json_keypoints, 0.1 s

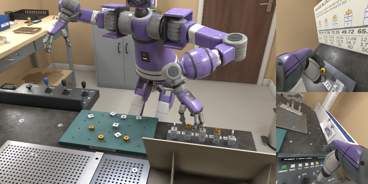R 351 -333 272, 0 0 -100, 95 -30 0, 96, tips 15 -12 123, 21 106 124, 4 106 125, -13 107 122. L 425 404 93, 2 -1 -100, -14 -99 0, 27, tips 15 -26 124, 24 -68 126, 6 -68 125, -10 -41 66. Camera 1225 640 695, -76 -44 -48, -50 87 -1
{"right": {"points": [350.3, -332.5, 391.9, 295.3, -315.4, 271.8, 406.0, -349.9, 272.1], "thumb": [15.0, -12.0, 123.1], "index": [21.1, 105.6, 124.2], "middle": [4.0, 106.3, 125.3], "ring": [-12.5, 106.7, 121.6]}, "left": {"points": [422.9, 405.0, 213.2, 421.7, 380.8, 93.3, 428.2, 427.5, 93.1], "thumb": [14.9, -25.9, 124.3], "index": [23.6, -68.2, 125.6], "middle": [5.8, -68.0, 125.0], "ring": [-9.9, -40.5, 65.8]}}

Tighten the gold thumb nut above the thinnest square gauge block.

{"right": {"points": [350.0, -332.5, 392.3, 295.0, -315.2, 272.1, 405.8, -349.7, 272.5]}, "left": {"points": [423.3, 403.0, 213.2, 423.3, 379.3, 93.2, 424.9, 426.8, 93.2], "thumb": [15.0, -25.5, 124.3], "index": [23.6, -68.1, 125.6], "middle": [5.8, -68.1, 125.0], "ring": [-9.9, -40.5, 65.9]}}
